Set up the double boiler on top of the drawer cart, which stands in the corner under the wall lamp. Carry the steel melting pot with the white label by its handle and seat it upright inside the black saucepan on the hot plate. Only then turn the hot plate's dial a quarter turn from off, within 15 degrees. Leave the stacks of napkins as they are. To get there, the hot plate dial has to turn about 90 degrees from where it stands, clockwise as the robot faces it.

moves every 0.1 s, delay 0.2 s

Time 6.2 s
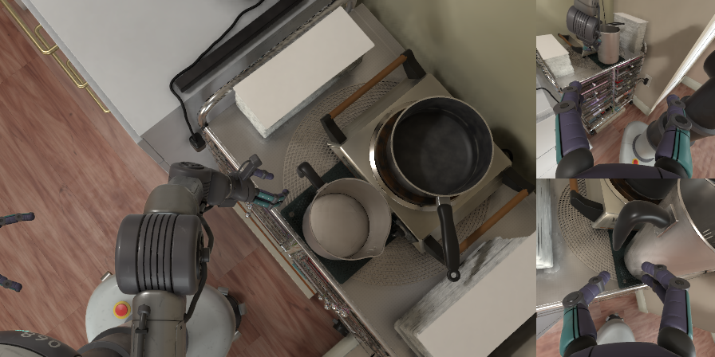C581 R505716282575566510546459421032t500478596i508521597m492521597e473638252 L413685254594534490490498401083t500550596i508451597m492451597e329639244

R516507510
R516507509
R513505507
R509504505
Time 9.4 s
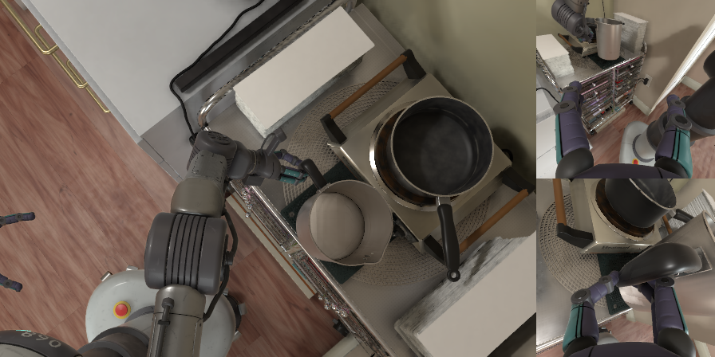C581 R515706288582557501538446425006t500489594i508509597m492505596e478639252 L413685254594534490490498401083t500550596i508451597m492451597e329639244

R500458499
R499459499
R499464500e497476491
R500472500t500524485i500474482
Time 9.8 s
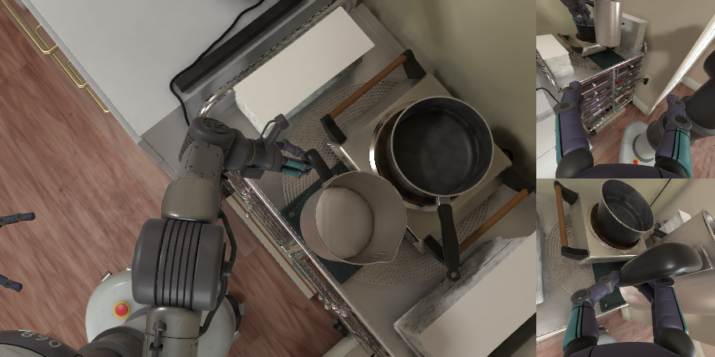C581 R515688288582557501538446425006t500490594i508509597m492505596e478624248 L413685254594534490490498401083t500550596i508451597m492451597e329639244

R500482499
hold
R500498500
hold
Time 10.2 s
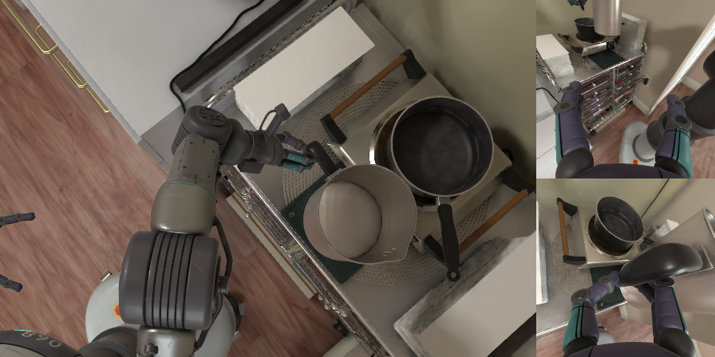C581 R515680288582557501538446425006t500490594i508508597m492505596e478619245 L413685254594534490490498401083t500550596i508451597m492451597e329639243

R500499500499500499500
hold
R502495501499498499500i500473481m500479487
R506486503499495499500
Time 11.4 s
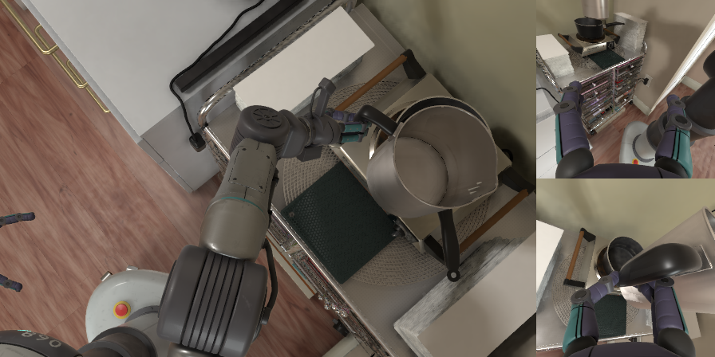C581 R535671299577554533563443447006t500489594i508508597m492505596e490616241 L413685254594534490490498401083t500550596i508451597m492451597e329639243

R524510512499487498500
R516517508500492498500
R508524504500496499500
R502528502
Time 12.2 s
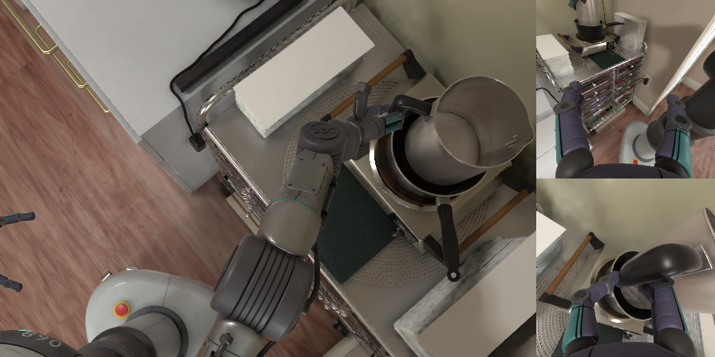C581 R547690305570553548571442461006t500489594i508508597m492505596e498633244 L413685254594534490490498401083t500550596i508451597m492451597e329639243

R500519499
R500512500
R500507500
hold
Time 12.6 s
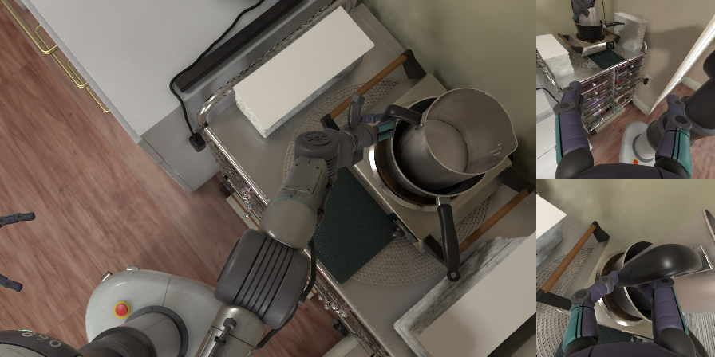C581 R547699305570553548571442461006t500489595i508508597m492505596e498641245 L413685254594534490490498401083t500550596i508451597m492451597e329639243

hold
Ri500472478m500480488
hold
R500499500501500500500t500512495i500484491m500489495
Rt500501500i500499500m500499500
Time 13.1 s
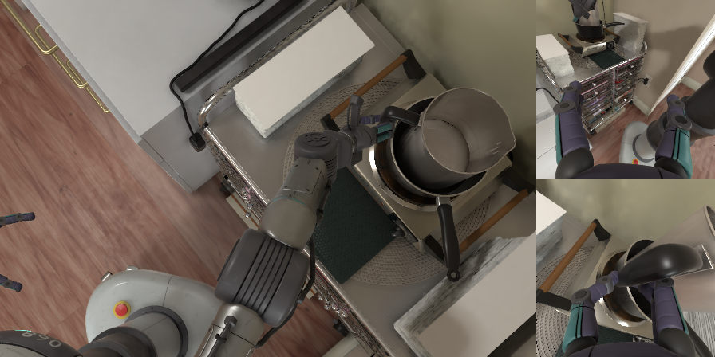C581 R547700305570553548571442461006t500489595i508508597m492505596e498642246 L413685254594534490490498401083t500550596i508451597m492451597e329639243

Rt500499500i500501500m500501500
R499500499
Rt500499500i500500499m500500499
R500500500t500499500i500500499m500500499
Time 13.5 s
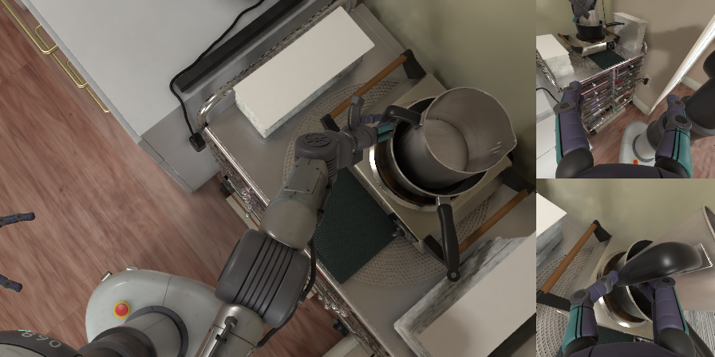C581 R547700305570553549571442460010t500488595i508511598m492507597e498642245 L413685254594534490490498401083t500550596i508451597m492451597e329639243

Rt500495500i500504499m500505499
Rt500489501i500510499m500513500
Rt500486501i500514499m500517500
Rt500491501i500510500m500512500
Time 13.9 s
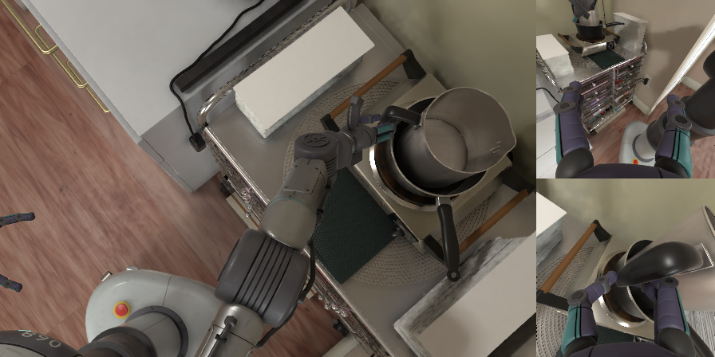C581 R547700305570553548571442460018t500483595i508514597m492511596e498642246 L413685254594534490490498401083t500550596i508451597m492451597e329639243

Rt500496500i500505500
Rt500501500m500502500
R498499496t500502500
R495499490
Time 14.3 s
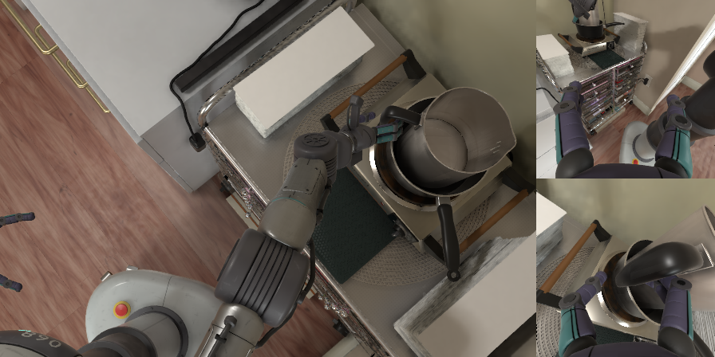C581 R547700305570553548571442460037t500475596i508523597m492523596e498642246 L413685254594534490490498401083t500550596i508451597m492451597e329639243

R492499484
R489498478
R488502472500500499500
R489509467500499498500
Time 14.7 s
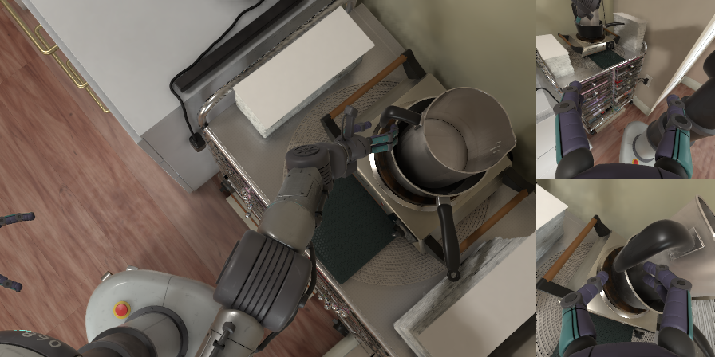C581 R543699299570553548571442460036t500476596i508523597m492523597e499635244 L413685254594534490490498401083t500550596i508451597m492451597e329639243

R491516463501498497500
R493522460502498496500
R496527459503498495500e508517499
R500530459502498494500e508526500
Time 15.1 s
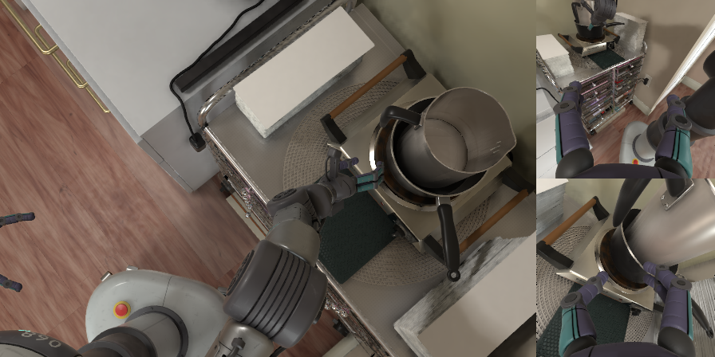C581 R539706283571549551569439461036t500476596i508523597m492523597e503633241 L413685254594534490490498401083t500550596i508451597m492451597e329639243

R504532461502498494500
R510533463503497494500
R516534466503497494500
R522534471503497494500
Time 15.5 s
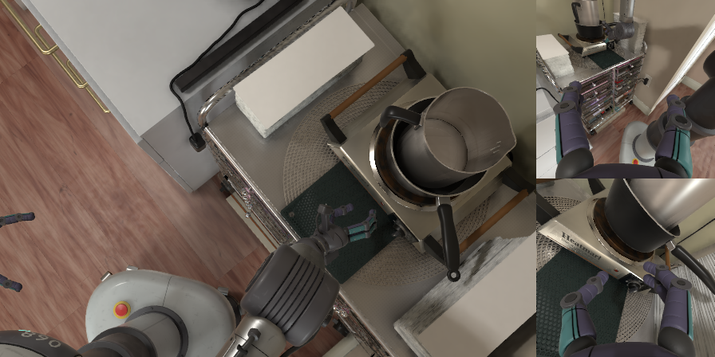C581 R540720266573540555565435461036t500476596i508523597m492523597e507647240 L413685254594534490490498401083t500550596i508451597m492451597e329639243

R523530477502498494500
R519523483501499495500
R513514490501499497500
hold
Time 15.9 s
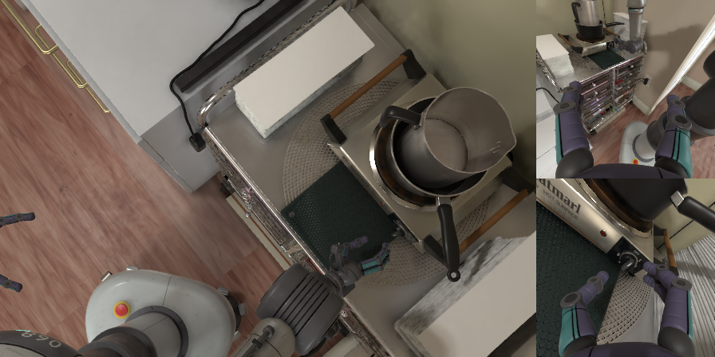C581 R549733255574532559561431461036t500476596i508523597m492523597e510664234 L413685254594534490490498401083t500550596i508451597m492451597e329639243

R501501499
hold
hold
R507504507504500495500
R513509514508500491500
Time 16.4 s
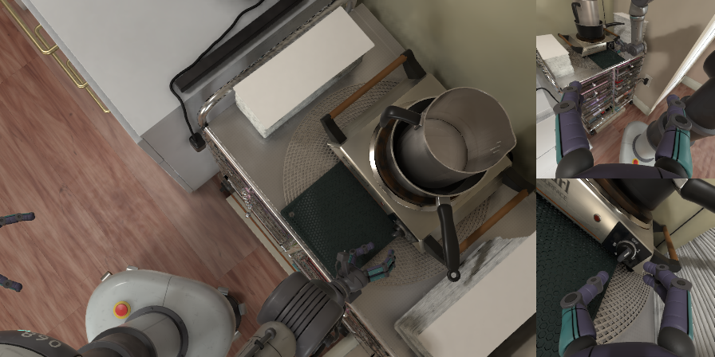C581 R550734254574531560560430461036t500476596i508523597m492523597e510666233 L413685254594534490490498401083t500550596i508451597m492451597e329639243

R514508514508499491500
R513505512506499494500
R512503511503500497500
R510501509
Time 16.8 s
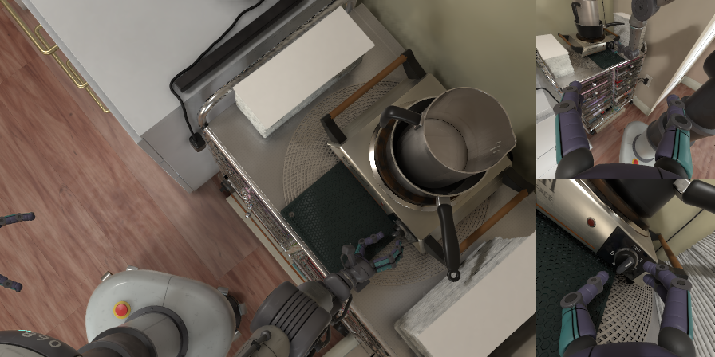C581 R556737260576515563552428454036t500476596i508523597m492523597e507678228 L413685254594534490490498401083t500550596i508451597m492451597e329639243

hold
R501499501
hold
hold
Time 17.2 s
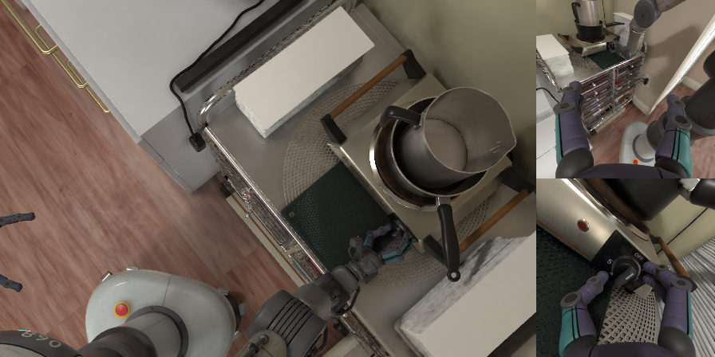C581 R559737262577514563551428454036t500476596i508523597m492523597e506680227 L413685254594534490490498401083t500550596i508451597m492451597e329639243

Rt500502500i500498500m500498500
Rt500505500i500495500m500495500
hold
Rt500505500i500495500m500495500
Rt500505500i500495500m500495500
Rt500505500i500495500m500495500
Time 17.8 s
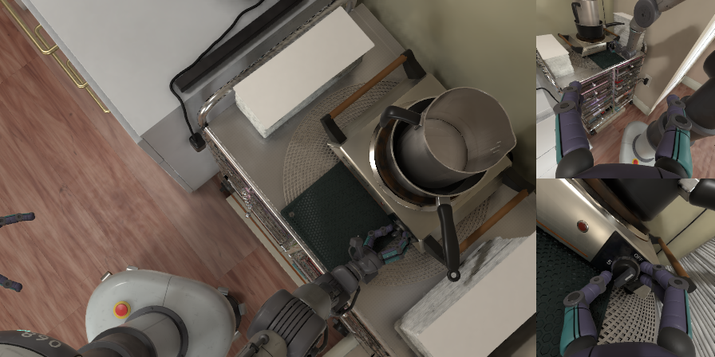C581 R559737262577514563551428454027t500481596i508519597m492519597e506680227 L413685254594534490490498401083t500550596i508451597m492451597e329639243

Rt500503500i500495500m500495500
Rt500499500i500497500m500495500
Ri500501500m500495500
Rt500507498i500496499m500496499
Rt500519492i500486495m500488495
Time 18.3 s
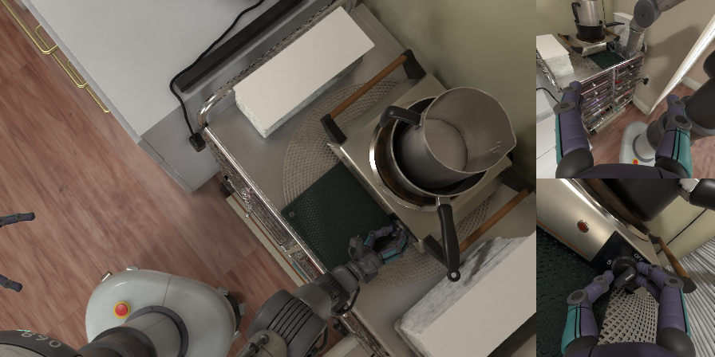C581 R559737262577514563551428454020t500483596i508515597m492513597e506680227 L413685254594534490490498401083t500550596i508451597m492451597e329639243

Rt500524488i500481492m500483492
R500500500501500500500t500522489
R500500500506501504500i500483493m500483492
R500500500511502510500i500482493m500482492
R500500500518503516500t500523488i500481492m500481491
R500500500524504521500t500525486i500479490m500479489
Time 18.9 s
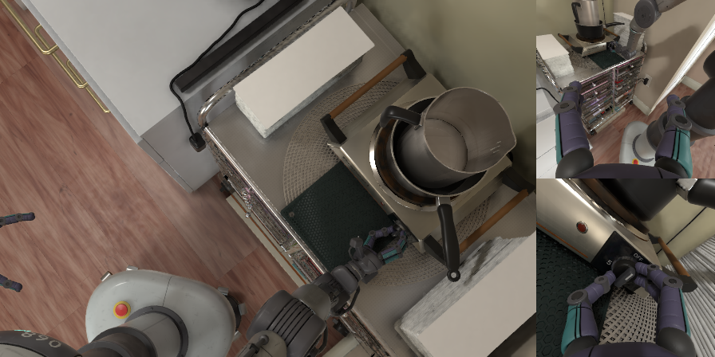C581 R559737262577513562553433449018t500485595i508514597m492513597e506680227 L413685254594534490490498401083t500550596i508451597m492451597e329639243

R501499500526505522500t500527484i500477489m500477488
R501499500526505522500t500528483i500476488
R501499499527505523500
R501499499527505523500
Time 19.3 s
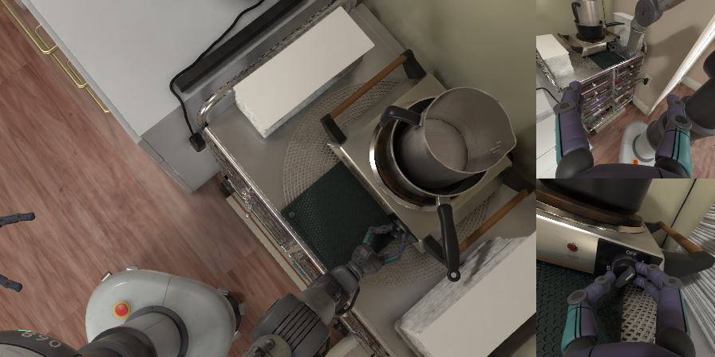C581 R559737262577514562564474428017t500485595i508514596m492512597e508680225 L413685254594534490490498401083t500550596i508451597m492451597e329639243

R501499499527505522500
R501499499527505522500
R501499499526505522500
R502499499525505522500
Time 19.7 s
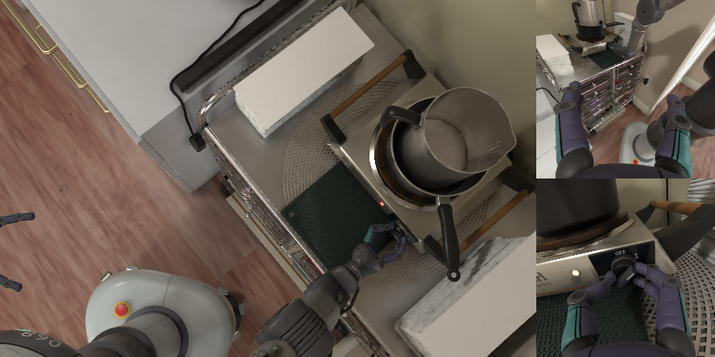C581 R559737262576514563558526423016t500485595i508514597m492512597e509680223 L413685254594534490490498401083t500550596i508451597m492451597e329639244

R502499498521505518500
R502499498515504513500
R502500498508502507500t500526485i500476487m500477487
hold
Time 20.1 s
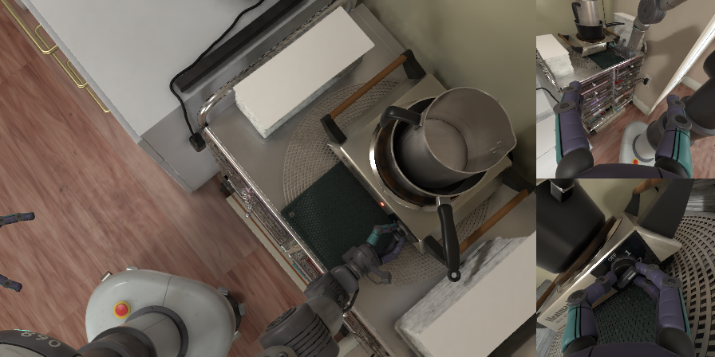C581 R559737263576514563541566436016t500486595i508514597m492512597e511680222 L413685254594534490490498401083t500550596i508451597m492451597e329639244

hold
R501500498t500520490i500481491m500482491
R500500497t500507498i500493498m500493498
Rt500499500i500501500m500501500
R498500496
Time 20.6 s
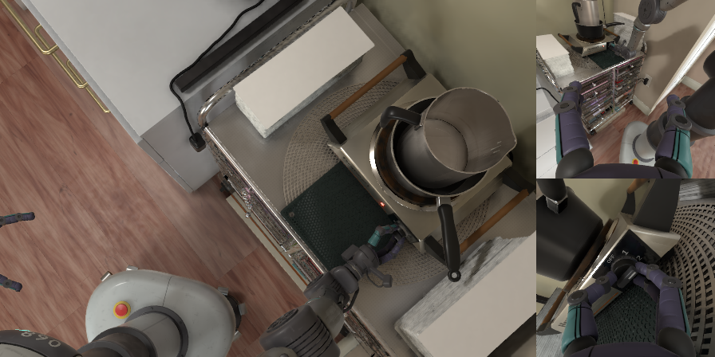C581 R559737262576513563538570440016t500486595i508514597m492512597e511680222 L413685254594534490490498401083t500550596i508451597m492451597e329639244

R495498493i500501500m500501500
R491497491t500500499i500501500m500502500
R488495490t500497500i500504500m500505500
R486493488t500492501i500507500m500509500
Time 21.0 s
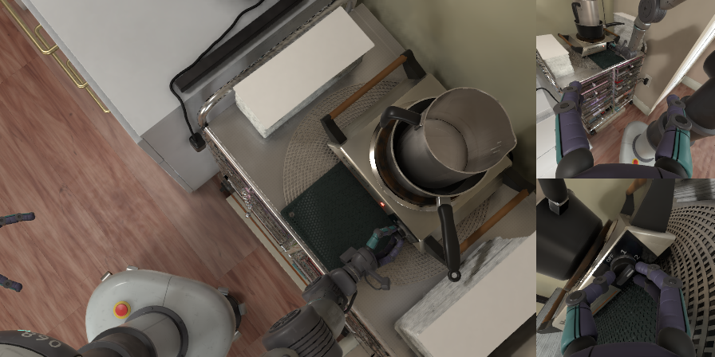C581 R557737260577514563537570439018t500484595i508515597m492513597e512677222 L413685254594534490490498401083t500550596i508451597m492451597e329639244

R481488485t500488502i500510500m500512500
R478483482t500487501i500511499m500513499
R481484484t500487501i500512500m500512500
R486488488t500492500
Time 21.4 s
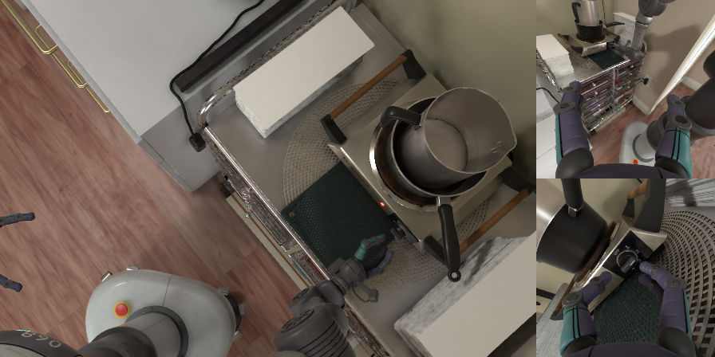C581 R550733255577514563537570439035t500476596i508523597m492522597e517670222 L413685254594534490490498400083t500550596i508451597m492451597e329639243

R493494494t500496500i500505500m500505500
R498498498
hold
hold
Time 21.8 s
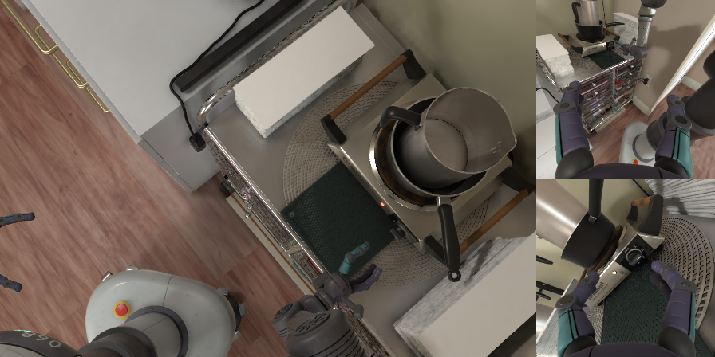C581 R544728250577514563537570439055t500466596i508532597m492532597e519667222 L413685254594534490490498401083t500550596i508451597m492451597e329639243

hold
hold
hold
R500500500
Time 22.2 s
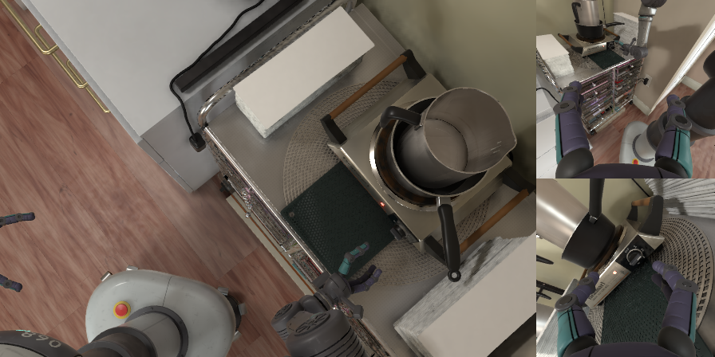C581 R544728250577514563537570439055t500466596i508533597m492533597e519667222 L413685254594534490490498401083t500550596i508451597m492451597e329639244

hold
hold
hold
hold
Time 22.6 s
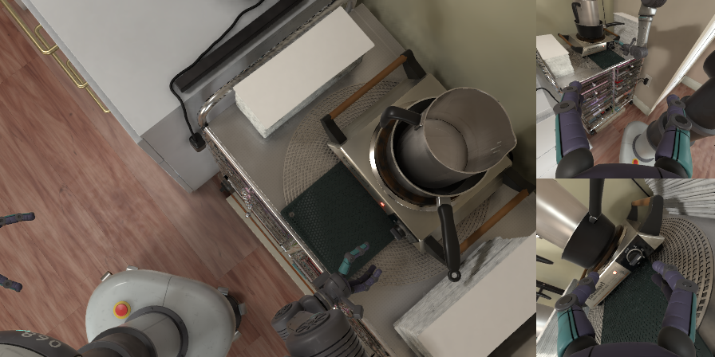C581 R544728250577514563537570439055t500466596i508533597m492533597e519667222 L413685254594534490490498401083t500550596i508451597m492451597e329639243

done
